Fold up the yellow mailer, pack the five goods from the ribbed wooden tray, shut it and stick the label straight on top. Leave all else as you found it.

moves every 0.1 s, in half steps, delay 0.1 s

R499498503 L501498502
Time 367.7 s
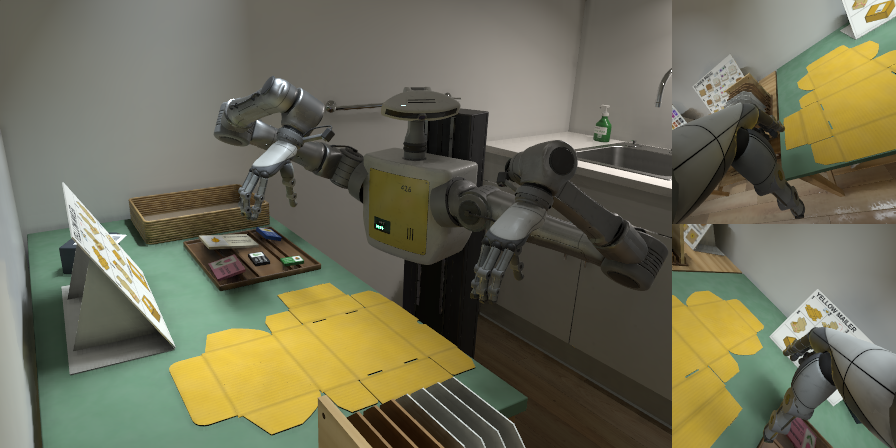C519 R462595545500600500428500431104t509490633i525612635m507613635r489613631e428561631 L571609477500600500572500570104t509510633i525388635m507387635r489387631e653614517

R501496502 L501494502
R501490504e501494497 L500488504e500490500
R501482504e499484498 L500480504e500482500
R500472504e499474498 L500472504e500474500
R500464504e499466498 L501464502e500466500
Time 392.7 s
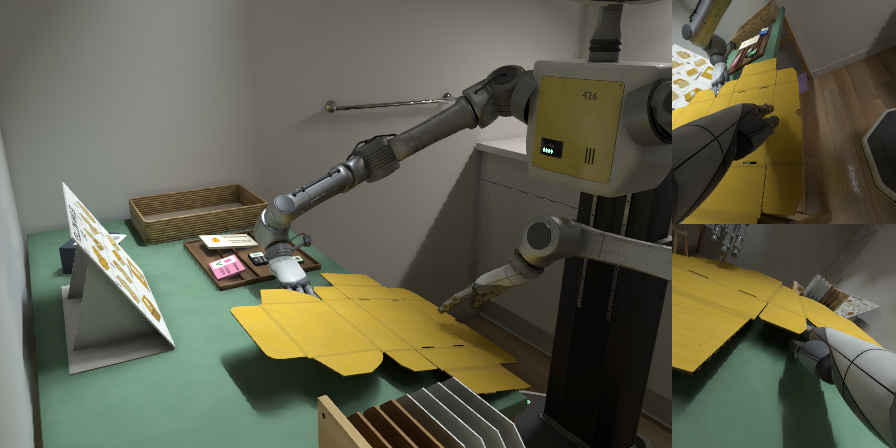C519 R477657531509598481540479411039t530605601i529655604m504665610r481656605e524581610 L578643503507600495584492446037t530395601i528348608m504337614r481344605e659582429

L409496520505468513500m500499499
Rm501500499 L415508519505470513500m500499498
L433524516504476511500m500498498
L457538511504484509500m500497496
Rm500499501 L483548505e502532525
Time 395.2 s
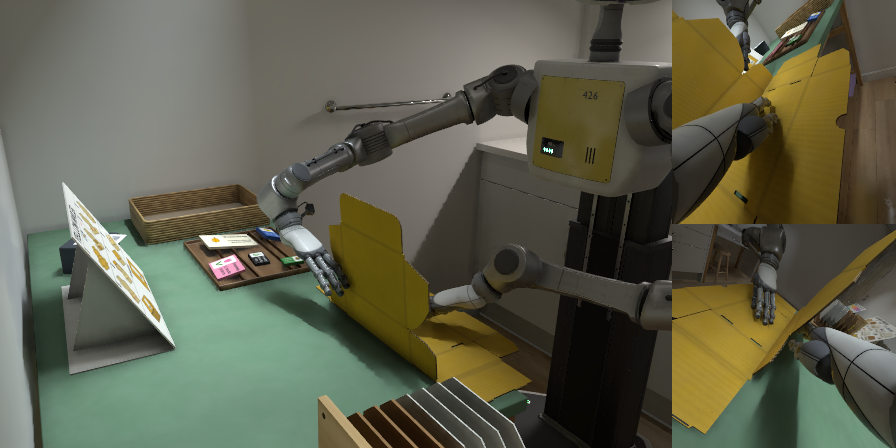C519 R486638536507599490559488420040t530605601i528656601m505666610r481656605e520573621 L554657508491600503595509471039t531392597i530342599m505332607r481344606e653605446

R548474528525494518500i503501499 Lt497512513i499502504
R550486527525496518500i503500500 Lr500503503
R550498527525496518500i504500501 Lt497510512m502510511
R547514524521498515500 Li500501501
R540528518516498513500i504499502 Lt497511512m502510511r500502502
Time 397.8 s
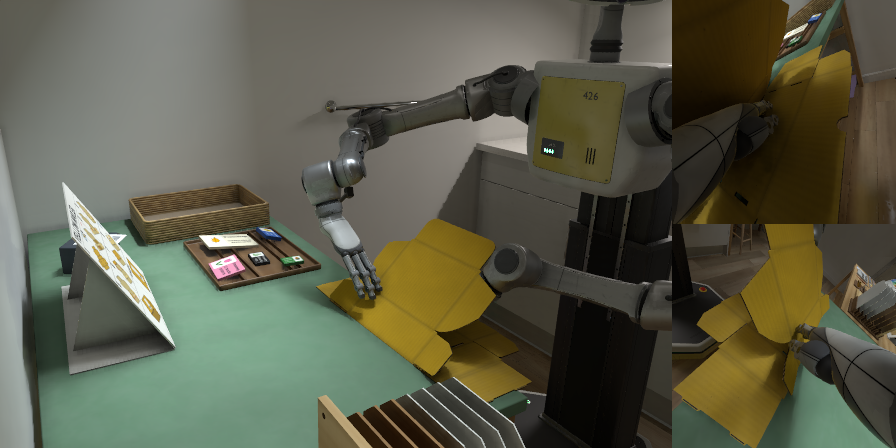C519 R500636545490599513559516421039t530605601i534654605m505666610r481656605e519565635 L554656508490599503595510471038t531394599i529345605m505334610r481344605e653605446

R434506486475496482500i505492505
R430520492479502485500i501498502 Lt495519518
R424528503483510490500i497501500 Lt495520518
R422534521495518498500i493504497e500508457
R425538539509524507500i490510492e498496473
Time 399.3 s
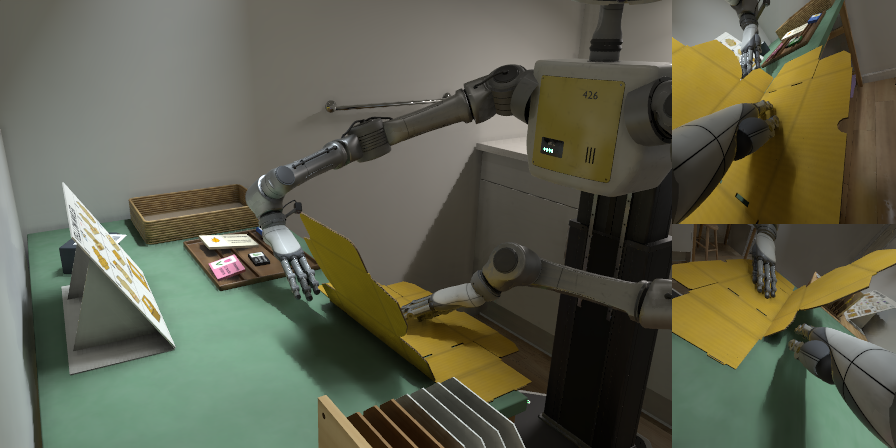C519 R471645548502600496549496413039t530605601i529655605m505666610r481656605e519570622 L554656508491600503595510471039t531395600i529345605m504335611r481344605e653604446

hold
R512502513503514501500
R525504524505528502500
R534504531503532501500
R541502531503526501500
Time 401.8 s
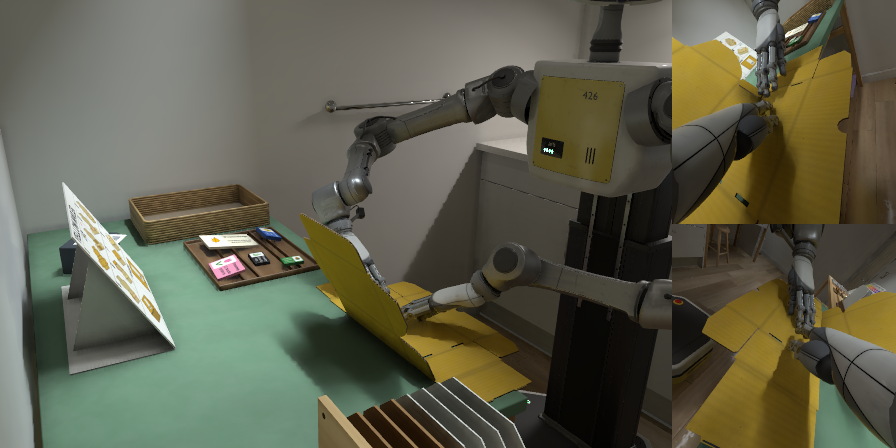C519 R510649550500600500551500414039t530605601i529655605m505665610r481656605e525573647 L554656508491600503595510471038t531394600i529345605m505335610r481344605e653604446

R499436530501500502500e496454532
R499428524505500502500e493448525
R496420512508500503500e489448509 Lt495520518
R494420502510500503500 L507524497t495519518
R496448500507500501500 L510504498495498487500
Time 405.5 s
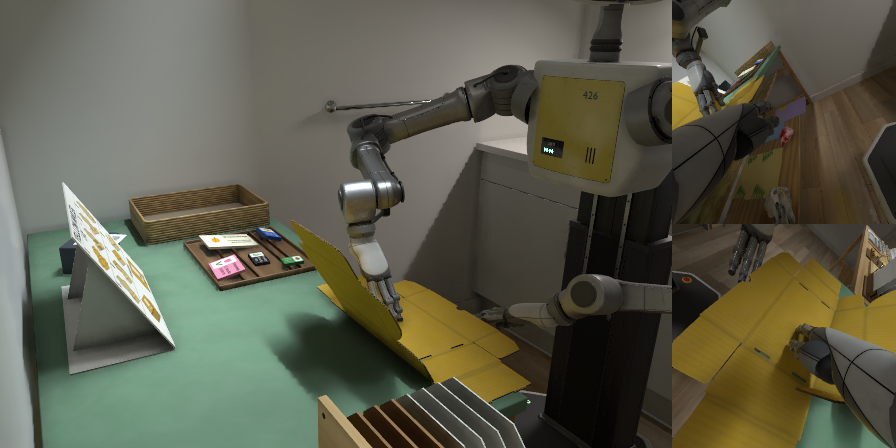C519 R516646537484595527545531416043t530605601i528655604m505672601r480657604e519569627 L594664511487599511576517437039t530395601i529345605m505335611r483345607e684594437

Rm499493510 L491440495r497498497
Ri501499501m501492512 L484442492r497497496
Rm502491512 L475446486r496495495
Rm503488515r501498502 L467452483r496494493
Ri501499502m504486518 L459460480
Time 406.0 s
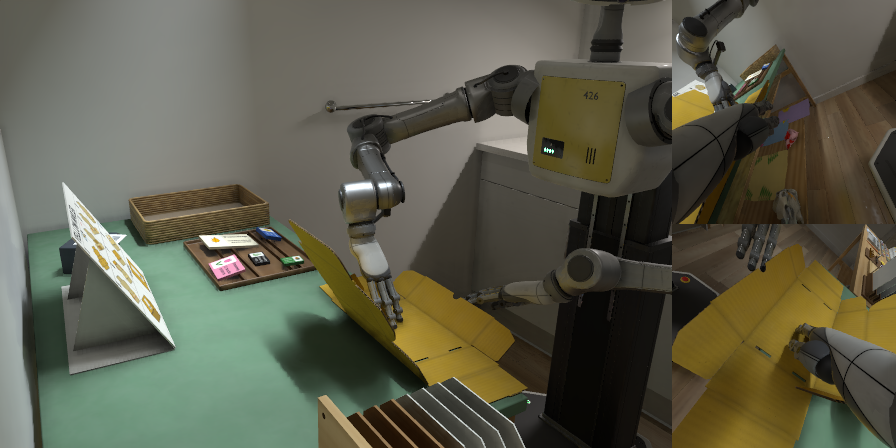C519 R516646537484595527545531416043t530605601i529655604m502673601r481657604e519570627 L590651509487599511576516437039t530395601i529345605m505335611r483345607e679586431

Rm504486517r501499502 L455472475r495497495
Rm504484519r501499502 L452484472501498502500
Rm505483519r501499501 L449494471r493496494
Ri500499501m505482520r501500500 L451506470r492496494
Rm506481520 L455518473r491496494
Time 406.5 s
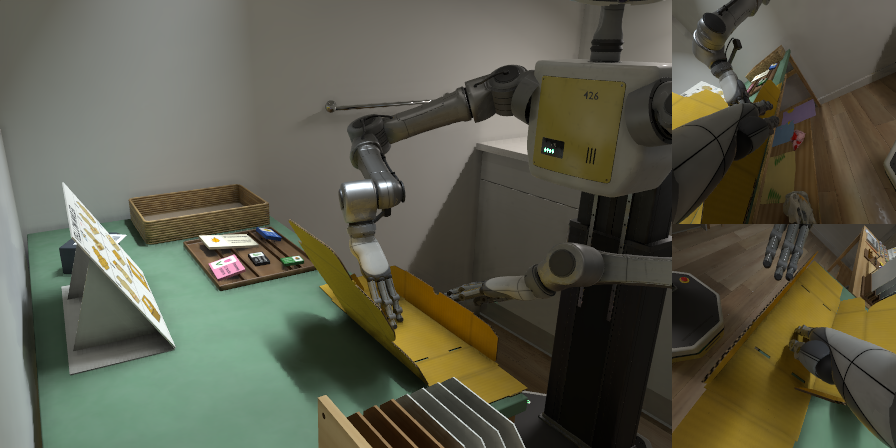C519 R516645536484595526545531416042t530605601i529654606m502671603r481655607e519570627 L577646502486598511575518436039t530395601i529345605m505335611r484344606e669578427

Rm506481520r500500499 L458528476r491497494
Ri500501499m506480520r499500499 L470526480r491498495
Ri500501498m506479521r499501499 L485514489r492498495
Rm506479521 L497504497r492499496
Lr491499495
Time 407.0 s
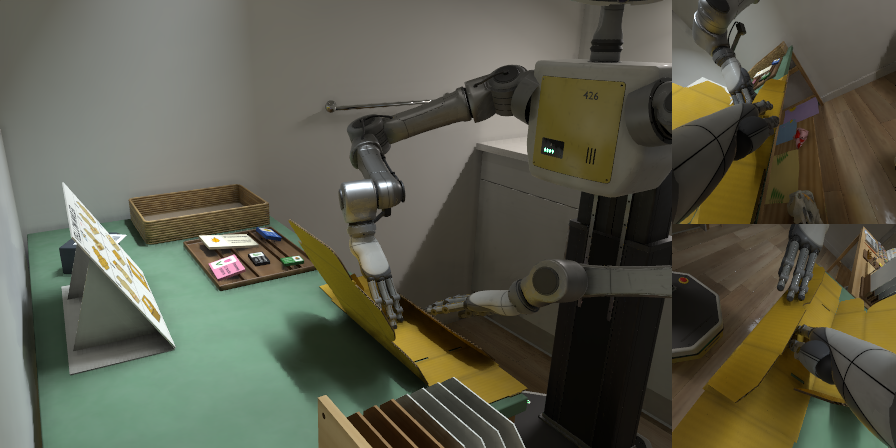C519 R516645536484595526545530416041t530605601i529654605m503670605r481657605e519570627 L570651498486598511575518436039t530395601i529345605m505335611r482341603e662578427

Rm507478521 Lr491498494
Rm507477522 Lr492498493
Rm507476522 L515492500r494503501
Rm507475523 L546474503r495503503e535480490
Rm506474523 L571470495498500494500r497503505
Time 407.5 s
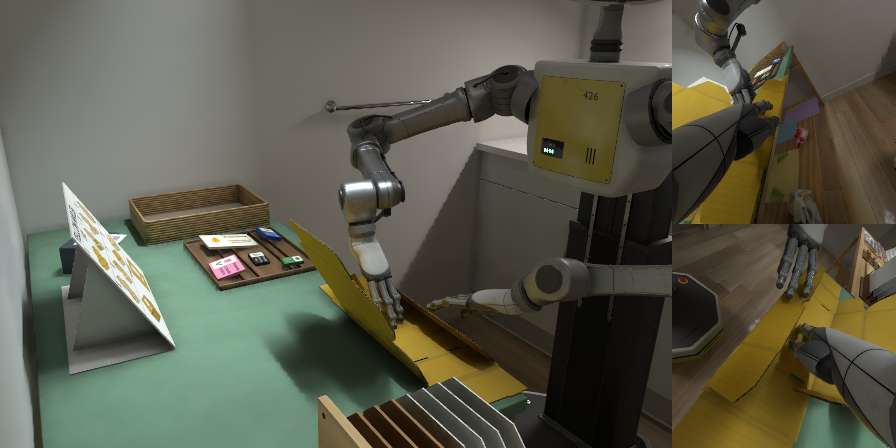C519 R516645536484595526544530416041t530605601i529655604m504669606r481657605e519570627 L572650497486598511575518436039t530395601i529345605m505335611r476339596e664578427

Rm506474523 L582480480494504491500r498503504
Rm506473524 L583492464491510489500r498503504
L580500453490514487500r499502503
Rm507472524 L568502444491520489500r503501503
L555500434492526490500r506500502
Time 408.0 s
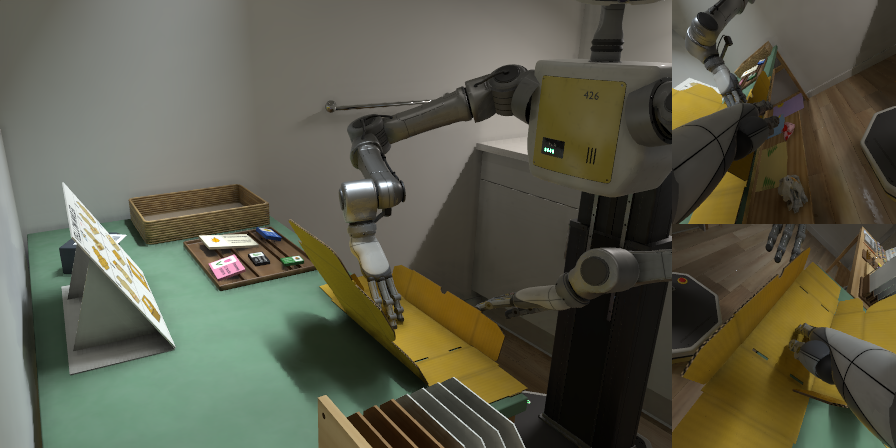C519 R516645536484595526544530416040t530605601i529655604m504668607r481657605e520570627 L594646488493600505570508429039t530395601i529345605m505335611r474343602e676562422

Rm507471525 L542496427492528490500r506501503
Re498502475 L532496431494526491500r504501502e447386491
Rm507470525 L527496439495524493500e442402500
L518496465496516495500e451436502
Rm506470525 L506496489e473474502
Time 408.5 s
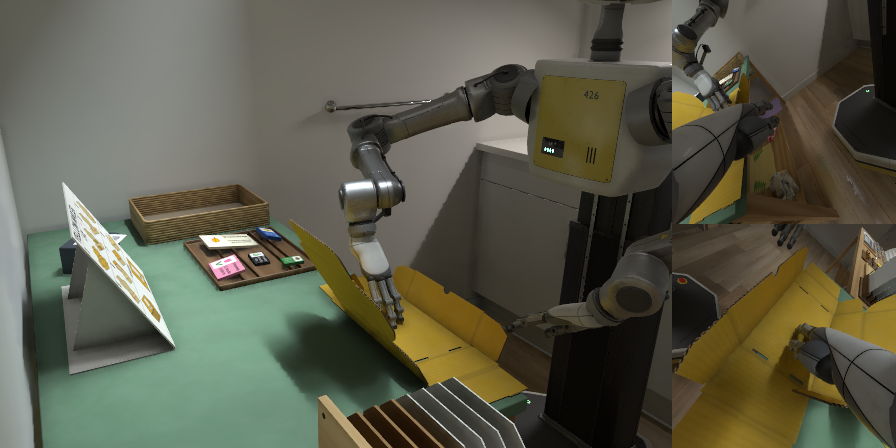C519 R516645535484595525544530415040t530605601i529655604m505668608r481657605e520570627 L604646470498600501552502414039t530395601i529345605m505335611r481344605e668533418

Le487494501
L501498504499500496500
Rm506470524
hold
hold
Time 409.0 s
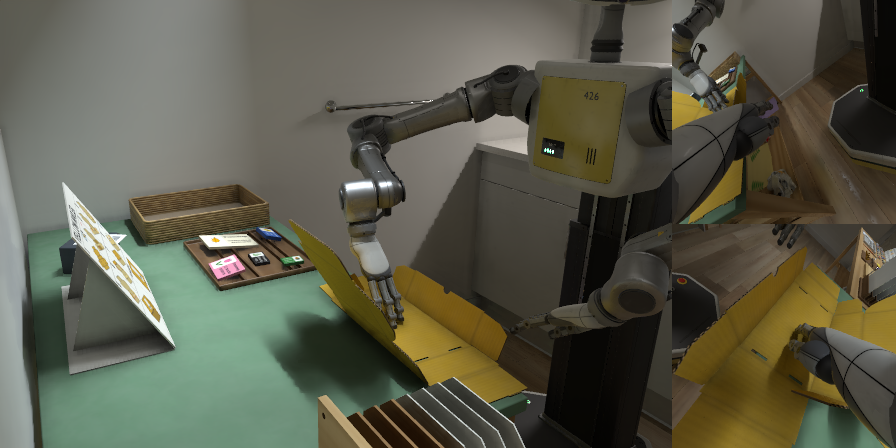C519 R516645535484595525544530415040t530605601i529655604m505667609r481657605e520570628 L605646470500600500551500414039t530395601i529345605m505335611r481344605e665529419

hold
Rm505470524 L498498505
hold
L499498507
hold
hold
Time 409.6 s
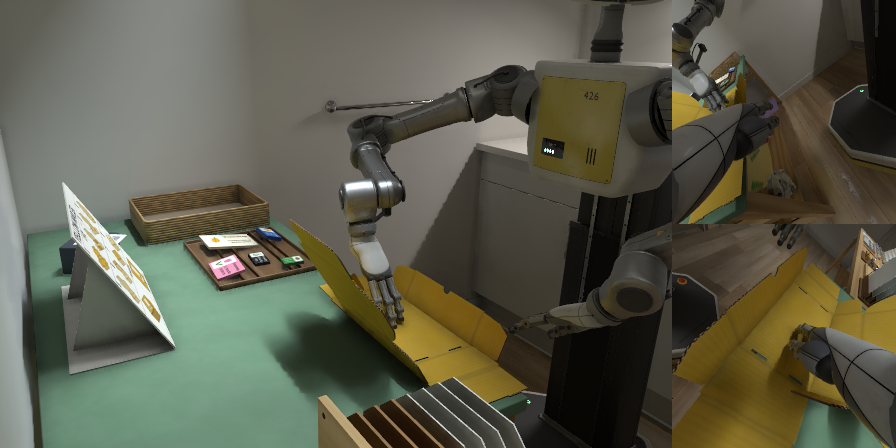C519 R516645535484596525544530415040t530605601i529655604m505667609r481657605e520570628 L605646470500600500551500414039t530395601i529345605m505335611r481344605e665530418

L475500482498504501500e483504500
L449500465498508501500e472512500
Rm505471523 L436498465e464518502
L437496472502504499500e462518502
L433496479e460522503
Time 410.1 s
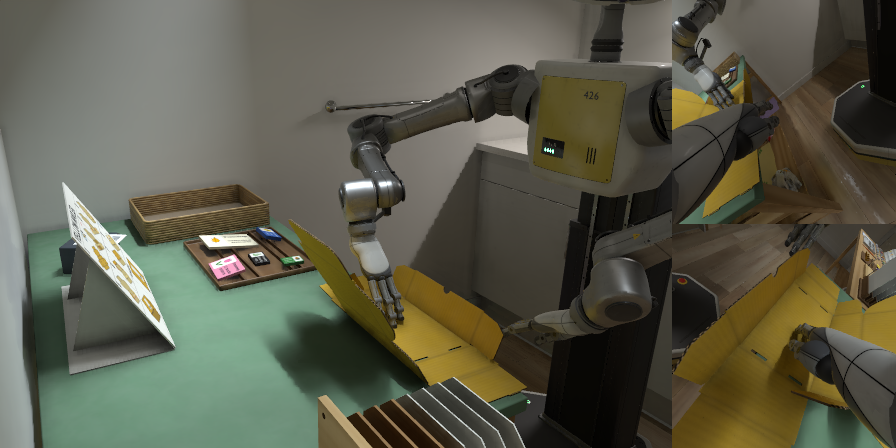C519 R516645536484596525545529415039t530605601i529655604m506666610r481657605e520570628 L594646463500600500547500412039t530395601i529345605m505335611r482344605e660532419

Rm504472522 L430498487
L431500495r498499499
Rm504472522 L432500502r497499499
L437502510r496499499
Rm503473522 L445504518e447512513
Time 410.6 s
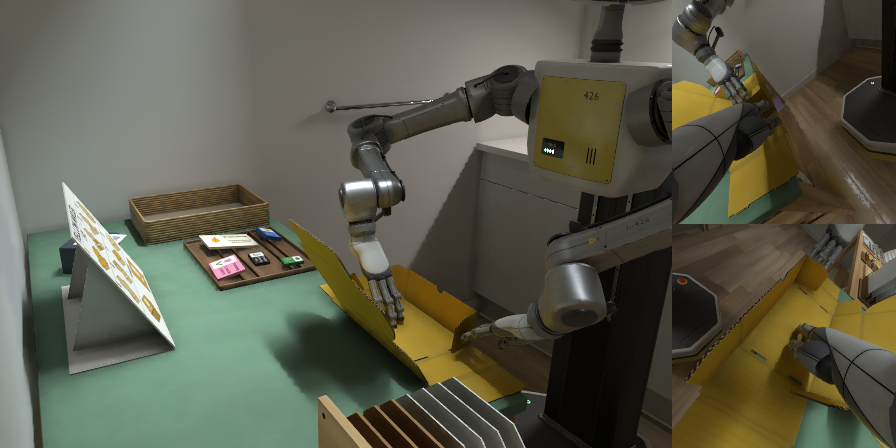C519 R516645535484596525545529415039t530605601i529655604m506665610r481657605e520570628 L576646461500600501546501411039t530395601i529345605m506336611r481343605e649538420

L454508530m499498498r501500500
L460510540m499498498
Rm503473522 L466512544
L469512541
Rm503473522 L481508527
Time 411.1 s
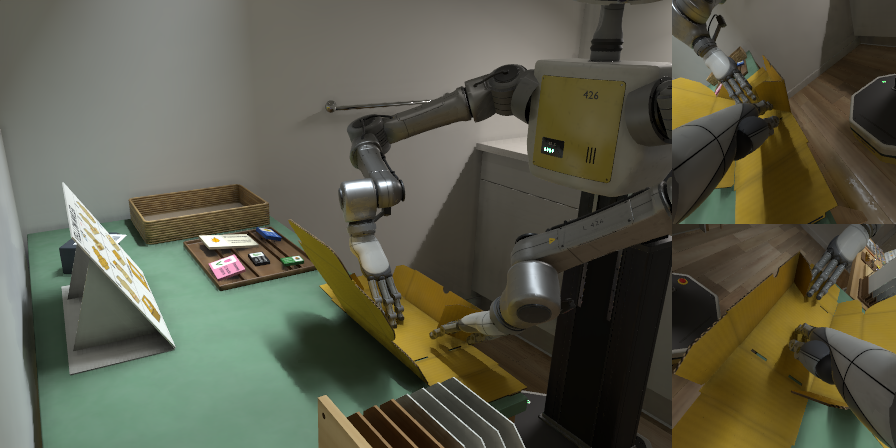C519 R516645536484596525545529416039t530605601i529655604m505666610r481657605e520570628 L564649469500600501546500411040t530395601i529345605m505334610r481343605e636541423

R502522514519500505500 L494500511498500501500
hold
hold
Rm503474522
L502500495
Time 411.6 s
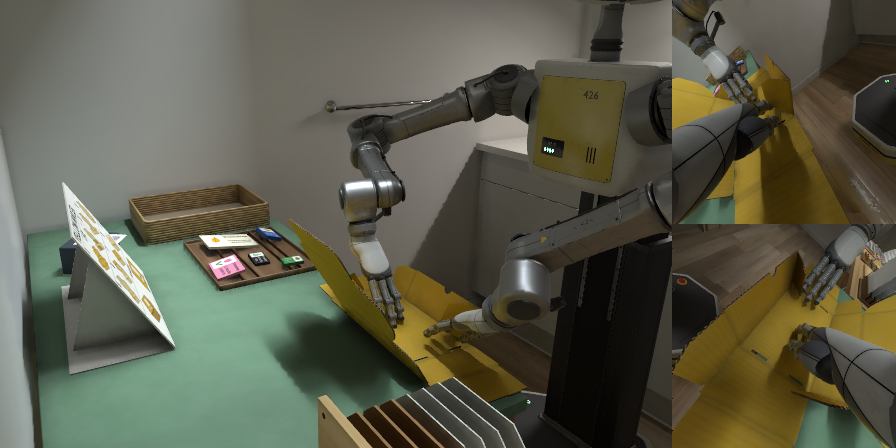C519 R516645536484596525544529415039t530605601i529655604m505666610r481657605e520570628 L562649471500600500547500411040t530395601i529345605m505334610r481343605e632541425

L515494464i501500499e524500490
Re497500471 L532486429e553500481
R502520514m502473522 L538480413m500501500e565504480
L539482411e562500483
L538484411i500500501e551502488
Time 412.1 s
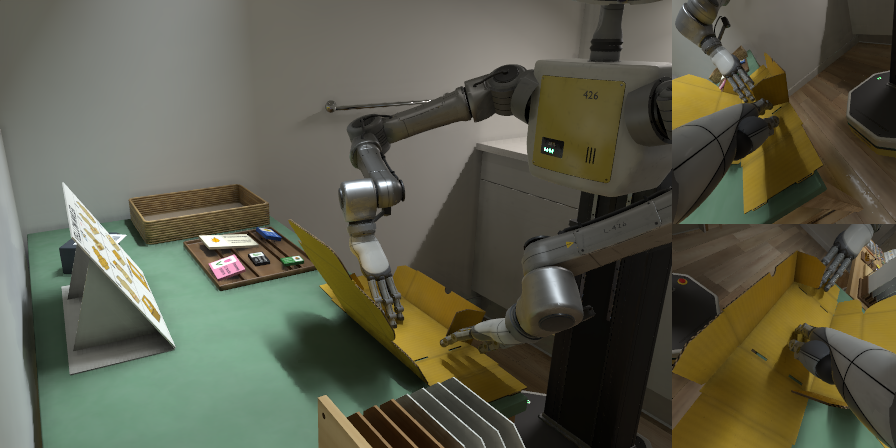C519 R516645536484596525545529415039t530605601i529655604m505666610r481657605e520569628 L569647456499600500546500411039t530395601i529345604m504335610r481343605e643540421

L528482413499498498500e542502492
L489490425499488498500e508508499
L449496437499480498500e473516507
L421500450499474498500e449524512
L410502459500472500500e436520517
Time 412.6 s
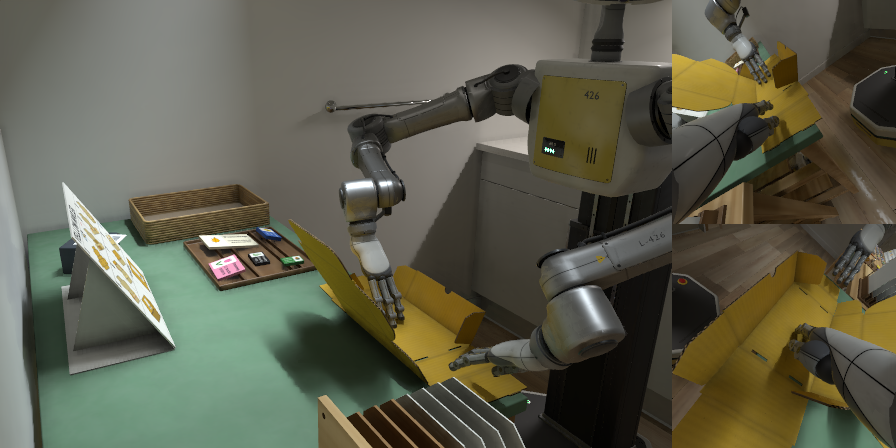C519 R516645536484596525545529415039t530605601i529655604m505665610r481657605e520569628 L567644434500600500555500417039t530395601i529345605m505335610r481343605e649542420

L408502464498472501500e433522521
L411502471498474501500e434522524
L427504512
L447504556496502501500
L485502564496516501500
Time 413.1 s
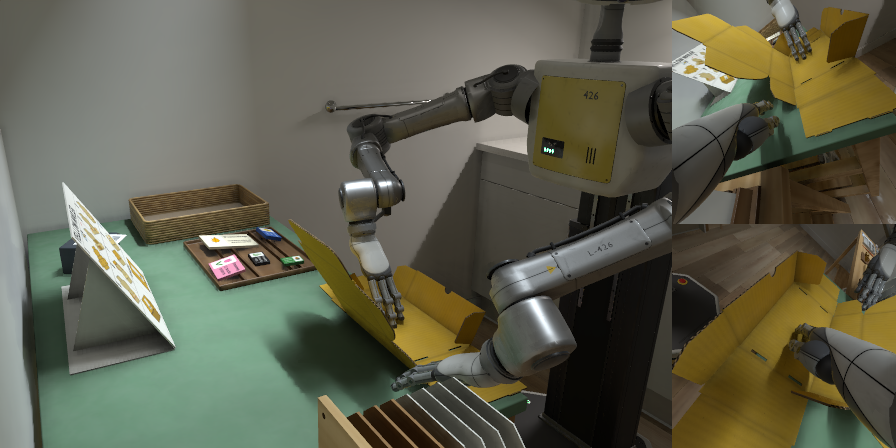C519 R516645536484596525545529415039t530605601i529655604m505665610r481657605e520569628 L545645430500600501570501429039t530395601i529345605m504335610r481343605e633548425

L521500552498524501500
Rm502474521 L532500537500530500500
L529500534500532500500
L531500544500526500500e504496499
L536500557500516500500e507484495
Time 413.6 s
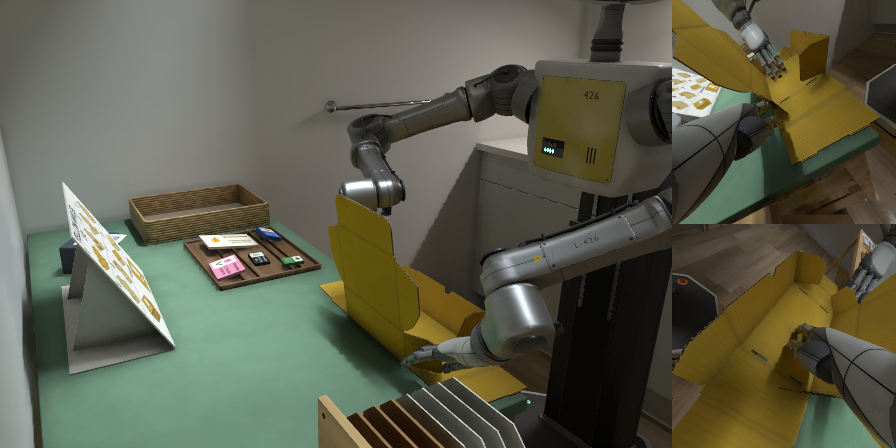C519 R516645536484596525545529415039t530605601i529655604m505665610r481657605e520569628 L550646442500600500551500414039t530395601i527345605m505335610r481343605e632548425

L535500559i502499499
L528502558
L510506556
L491510558m502498499
Rm503475520 L485514558499502498500
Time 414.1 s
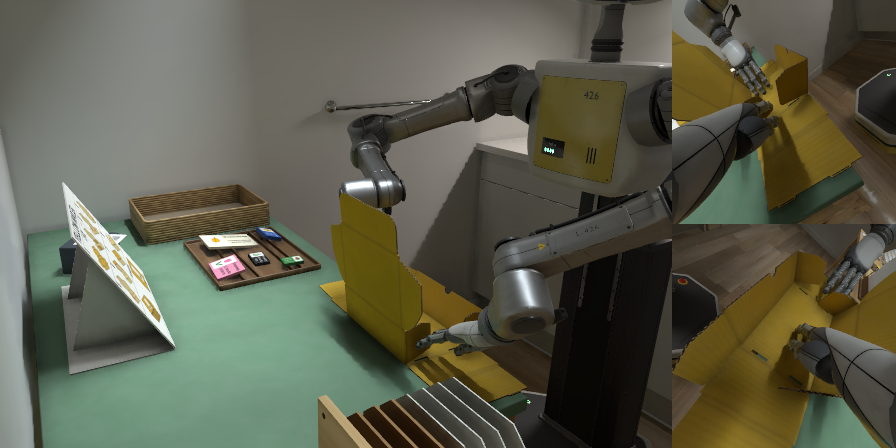C519 R516645536484596525545529415039t530605601i529655604m504665610r481657605e520569628 L556647457499600500547500412039t530395601i529345604m504336611r481343605e635544424

L485514554e461502516
L490506534m500501501r499500499
L497500514
Lm499500500
hold
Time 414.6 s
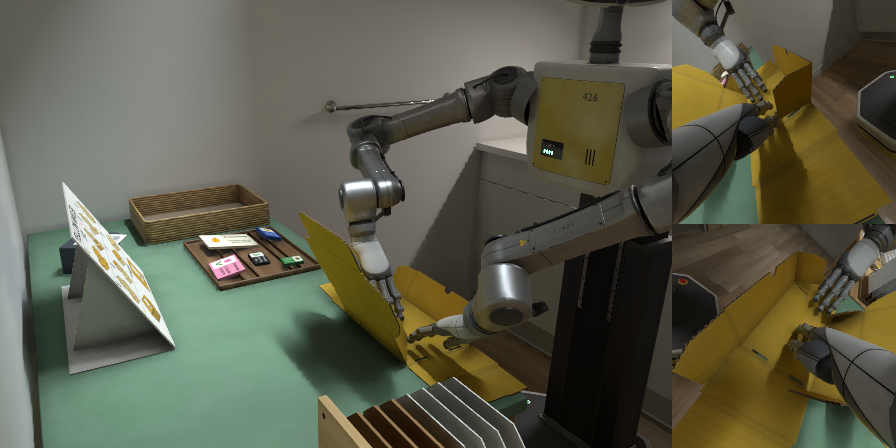C519 R516645536484596525545529415039t530605601i529655604m505666609r481657605e519570628 L554649466500600499546499411040t530395601i529345604m505335611r481344605e628544427

Rm503474521 Lr499499499
hold
Rm503474522
Lr499499500
hold
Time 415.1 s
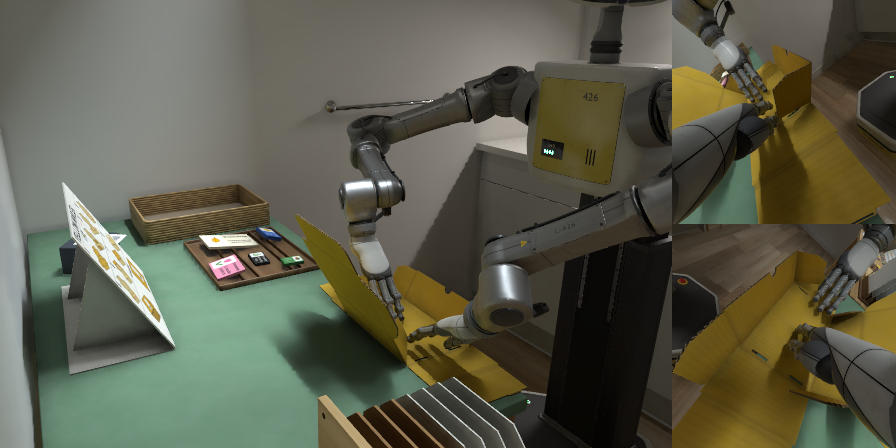C519 R516645536484596525545529415039t530605601i529655604m505666610r481657605e519570628 L554649466500600500546500411040t530395601i529345604m504334610r481343605e628544427

Lr500500501
Lr500501501
Lr500502502
L500500500r500502502
Lr500499499
Lr500499499
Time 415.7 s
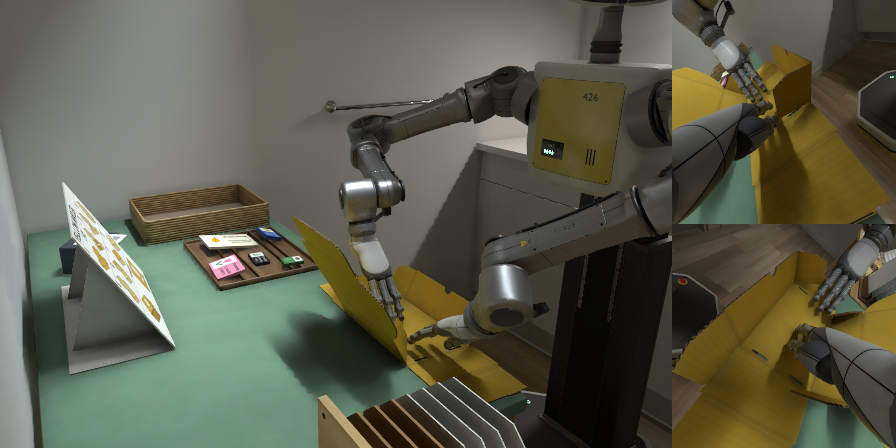C519 R516645536484596525545529415039t530605601i529655604m505666610r481657605e519570628 L554649466500600500546500411040t530395601i529345604m504334610r481344607e628544426

Lr499499498
Lr499499498
Lr499500499
L510496481
Rm503473522 L528490446
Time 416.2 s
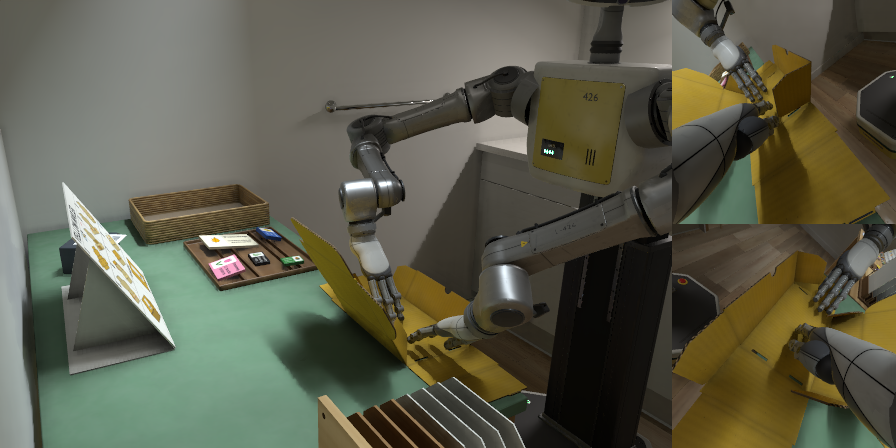C519 R516645536484596525545529415039t530605601i529655604m505666610r481657605e519570628 L554649466500600500546500411040t530395601i529345604m504334610r481344605e628544426

L545488424500498500500e558502479
L555490422503494501500e563496479
L568492440503488501500r501500501
L583494464505478502500
L591498491506468504500
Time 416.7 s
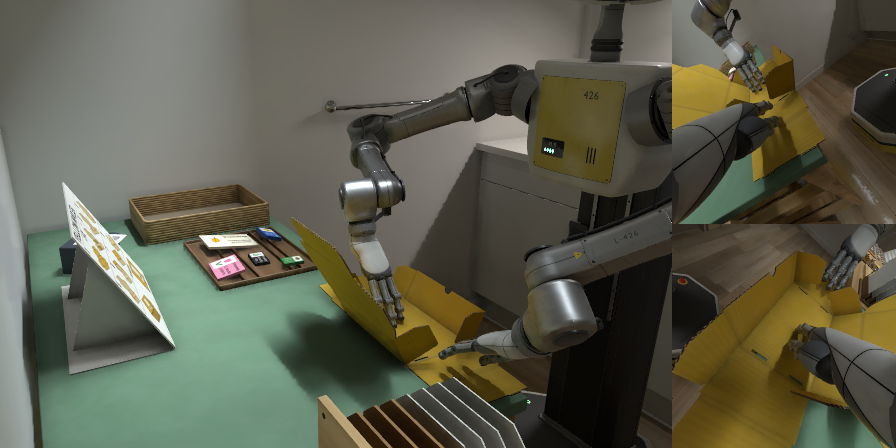C519 R516645536484596525545529415039t530605601i529655604m505666610r481657605e520569628 L569647448499600501552502415040t530395601i529345604m504334610r481343605e645542421

Re498502473 L592506515506462504500e578464490
Re498502473 L579508535506462504500e543454495
L559510550505466507500e488444503
L546510555505470507500e444440510
L547508559505468507500e430454513
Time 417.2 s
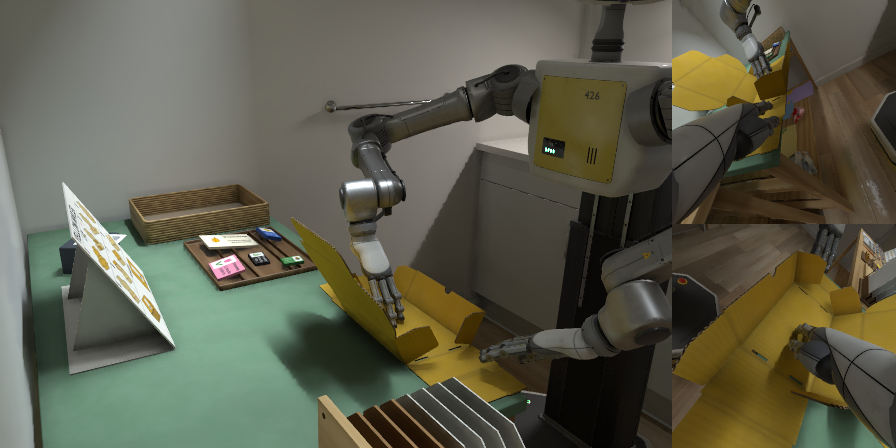C519 R516645536484596525544530415039t530605601i529655604m505666610r481657605e520570628 L590649455491599505577510437040t530395601i529345604m504334610r481344606e659530419

L559514565504462505500e457488506
L563522565504458505500e487528499
Rm502474522 L558534563502460506500e499564496
Re498504473 L538548551501466504500e487580499
L514566535501476502500
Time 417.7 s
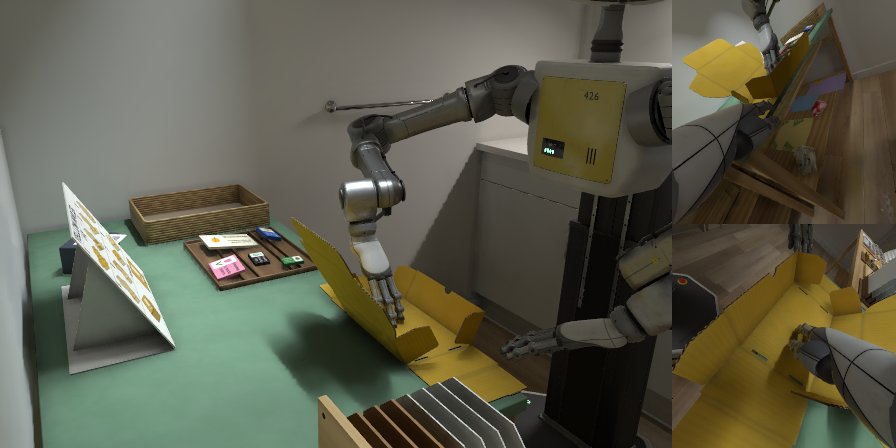C519 R516645536484596525545529415039t530605601i529655604m504666610r481657605e520570628 L604655472484599505594517470040t530395601i529345604m504334610r481344606e651532420

L493558520500486500500
L476528510
L467504503
L467498503
L473498502
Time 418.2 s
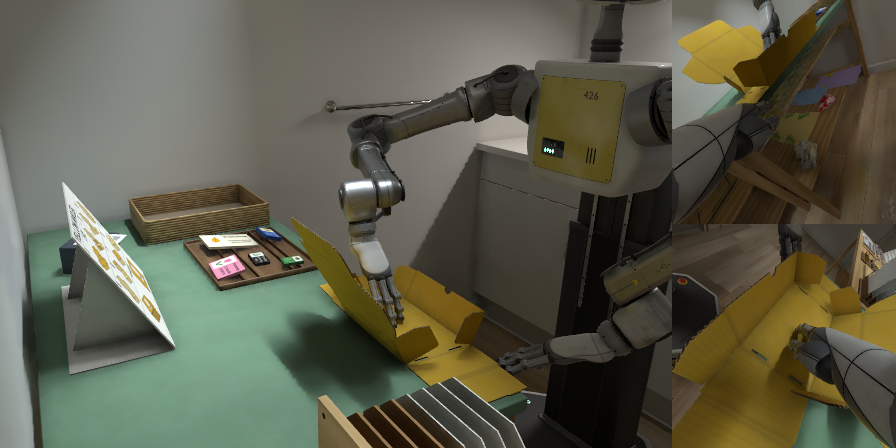C519 R516645536484596525545529415039t530605601i529655604m505666610r481657605e520570628 L600665475483599504596517479040t530395601i529345604m504334610r481344606e644545421

hold
L497486497500504500500
L499464487500512500500r499499499
L494452479500520500500
L486454476500528500500r499499498
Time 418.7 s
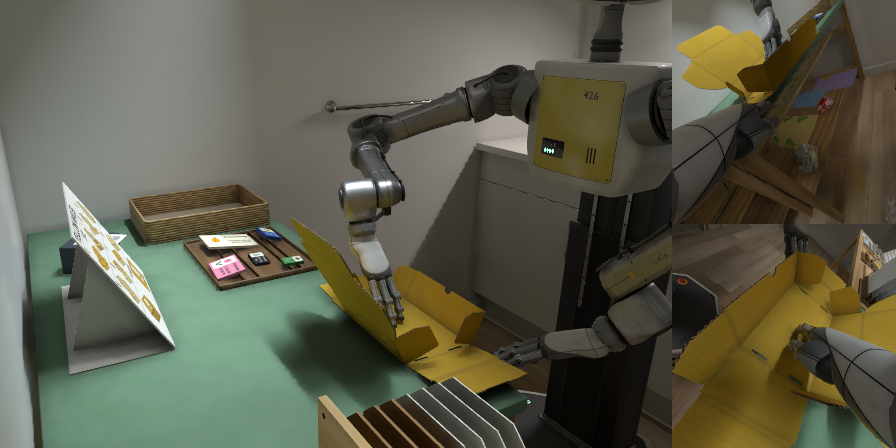C519 R516645536484596525545529415039t530605601i529655604m505666610r481657605e520570628 L597660473484599505595517473039t530395601i529345604m505335611r481344606e643541421

L476462473501532502500r499500499
Rm502473521 L466468470501534502500r500500499
L460474471500536500500
Rm503474521 L455478473502536499500m496497496r501500500
L456484477503534501500m498497496
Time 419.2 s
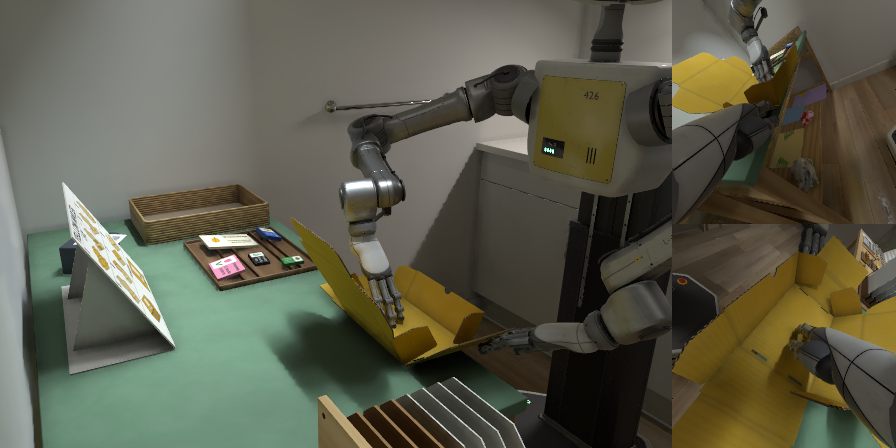C519 R516645536484596525545529415039t530605601i529655604m504665611r481657605e520570628 L590652466486599510581517444038t530395601i529345604m504337613r481344605e649530420

L465486477498528501500m499495494r500500501e593582490
Rm503475521 L471486475498524501500m501494493e556570499
Rm504475520 L461484488501526502500i496500500e517564504
L453482491503530503500m501494493e490556506
Rm505476520 L448478499505530502500i495499499m501494493e466542507
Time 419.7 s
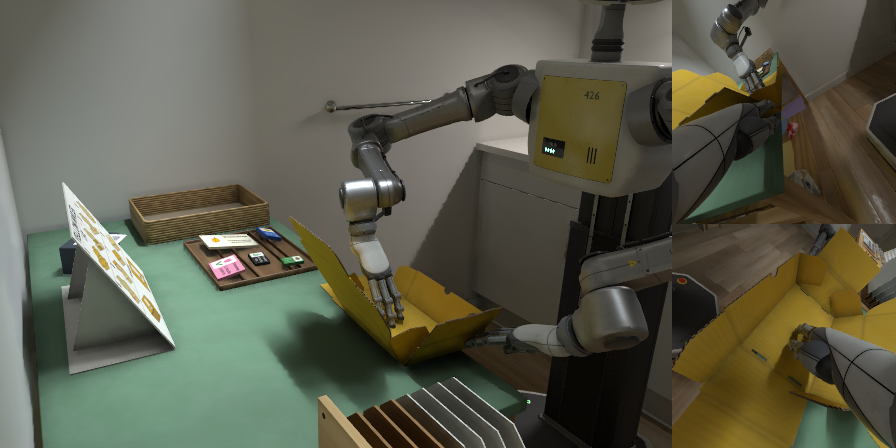C519 R516645536484596525544529415039t530605601i529655604m503665611r481657605e520570628 L581649460490599512561515422038t530395601i534345605m503337613r481343605e665547419

L446472511508528503500i495500499e454530508
Rm506477519 L455464522515520509500i499500500m500494492
L470454532525508514500m500495493
Rm505477519 L477452544527500513500i501500500m500496495
L475456551522500511500m500496495
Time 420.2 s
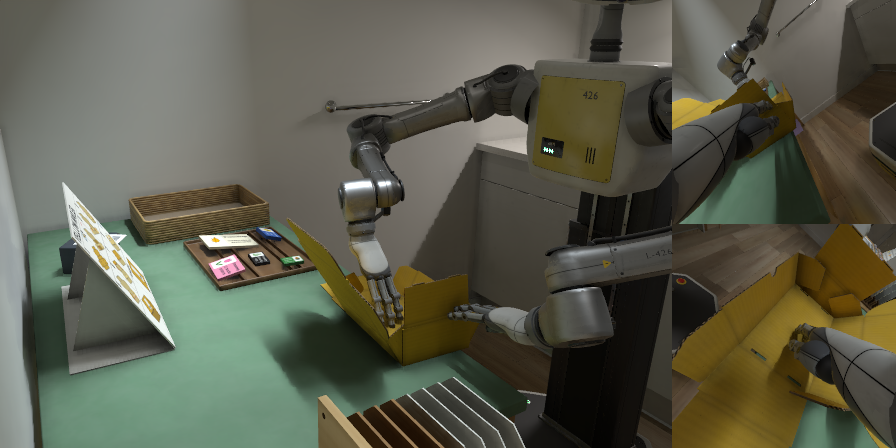C519 R516645536484596524544529415039t530605601i529655604m504665611r481657605e520570628 L569639464486595527544530416041t530395601i528345604m505332606r481344606e659555420

Rm506478519 L480472542513500506500m500499500
L491488521
Rm506478519 L505480491495500498500m500500501e498472494
L518458465484500492500m500502502
L522438459476500488500
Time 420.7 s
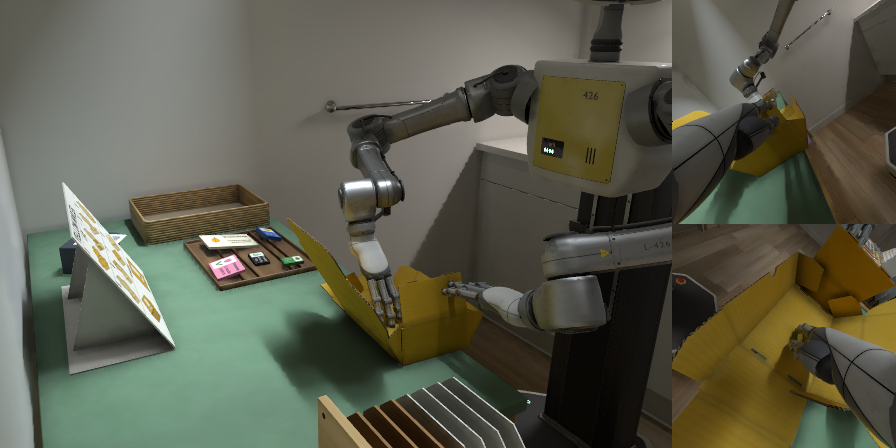C519 R516645536484596525544529415039t530605601i529655604m504665611r481657605e520570628 L567632468484594531543535417041t530395601i529345604m505331606r481344606e659555420

Rm506478519 L518426469473500487500m500503503
L501418497472500485500m500502502
Rm506478518 L484416530474500484500m500496495
Rm506479518 L470432560478500487500m500494492e441438509
L461456580480500489500m500496494
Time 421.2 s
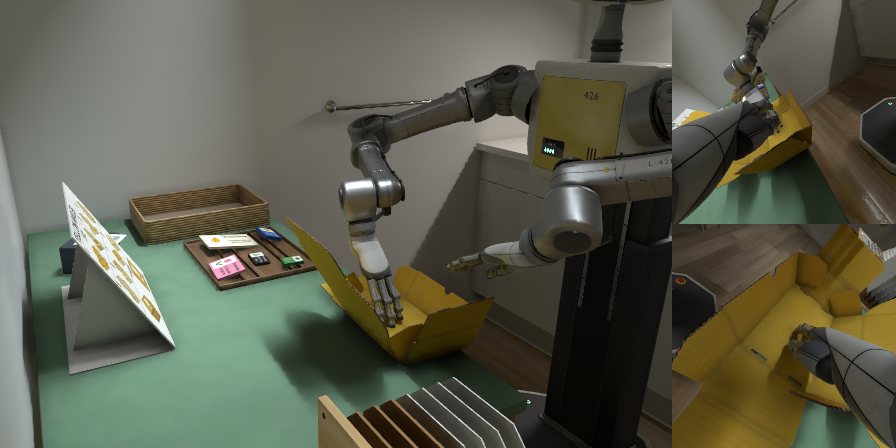C519 R516645536484596525544529415039t530605601i529655604m504665611r481657605e520570628 L568611466496600508547509412039t530395601i529345604m505337613r481344606e659533419

L454468590481500490500m500500499
Rm506479518 L455472592484500492500
L468480565490500496500m500500499
L487492527m500496495
Rm506479518
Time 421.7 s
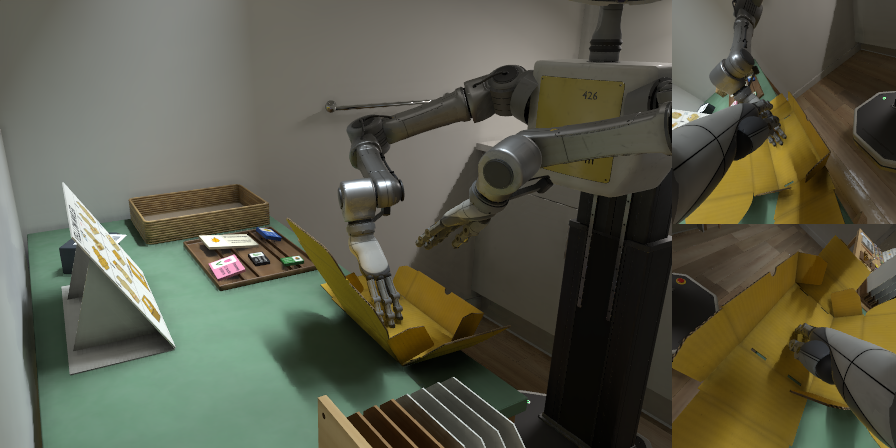C519 R516645536485596525544529415039t530605601i529655604m505665610r481657605e520570628 L558604485504600493547492412037t530395601i529345604m505340617r481344606e638524423

Rm506479518
hold
hold
Rm506480517 Lt500501501i500501501m500496495
L501498502t496514514i499507509m500497497r500501501
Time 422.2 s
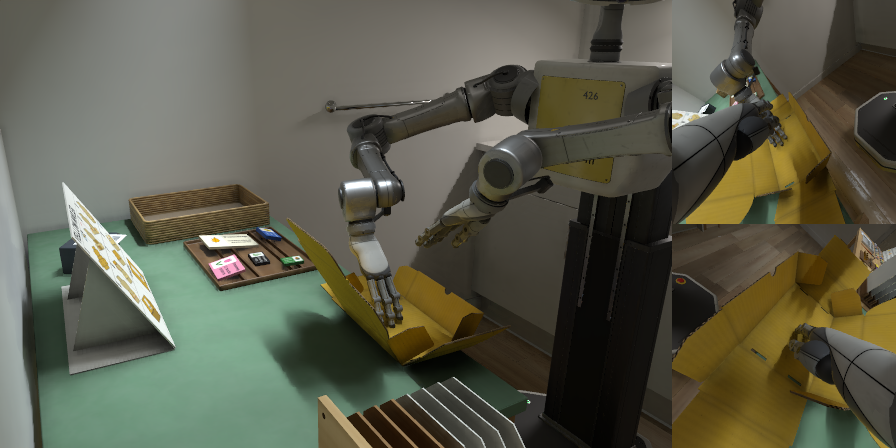C519 R516645536484596525544529415039t530605601i529655604m505665610r481657605e520570628 L558604485503600494547493412038t530395601i529345604m505338615r481344606e638525423

Lt489547531i498516516m501510508r502509508
Lt483583533i497531524m501534519r505521517
Lt484591517i497531520m502544519r506528518
Li498520510m501533510r505532516
Lt495530496i499511504m500517502
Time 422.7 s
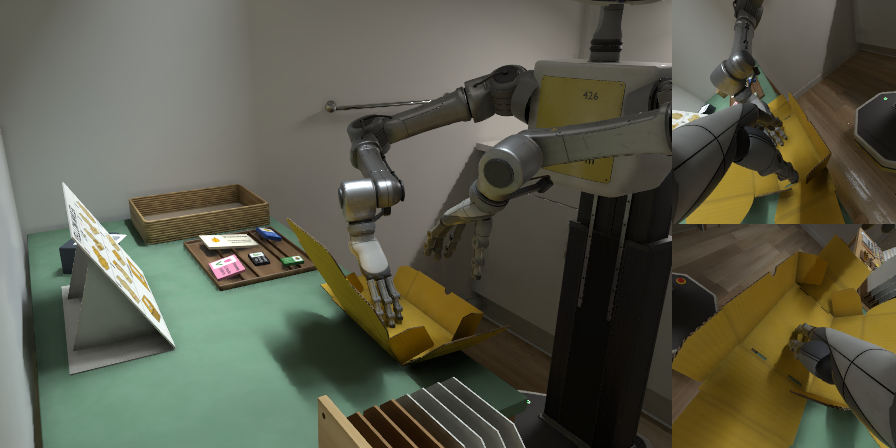C519 R516645536484596525544529415039t530605601i529655604m505666610r481657605e520570628 L558604485503600494547493412093t512488638i525380632m506377634r487370625e638524423

Lt498515496m500506500
Lt499508498m500502500
L494502511500494500500t500500499i500505501m500503500r500503500
Rm507480517 L477510544503474503500t501493500i500509501m500506500r500506500
L469520568506456504500t502490500i500511500m500509500r500509500
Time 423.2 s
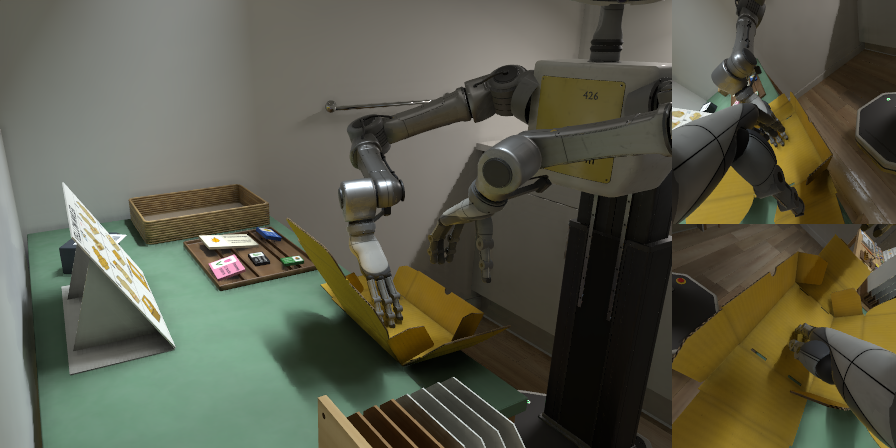C519 R516645536484596525544529415039t530605601i529655604m505665610r481657605e520570628 L557605487503600494551493414100t509507634i525391635m506389635r488388631e637525423

L483530565502446499500t502490500i500510500m500510500r500510500
L499538552498440494500t502490500i500509500m500510500r500510500
L508542542495436493500m500510500r500510500
Rm506480518 L512544534495434493500t501495500i500505500m500505500r500505500
L513544532493434492500t500499500i500501500m500501500r500505500
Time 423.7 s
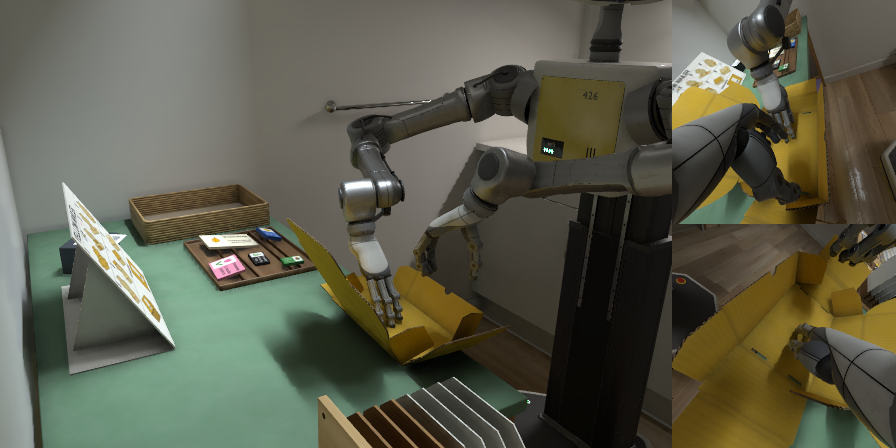C519 R516645536484596525544529415039t530605601i529655604m505666610r481657605e520570628 L555614501510599496588489453070t512492633i525406635m506405635r488404631e629539426

L512544530493440492500t501489500i500506500m500502500
L506542521495452493500t500499500i500501500r500501500
Rm506480519 L504542511500464494500m500503500r500501500
Rm506479519 L504542505500468494500e484538519
L504540505500468494500e484534519
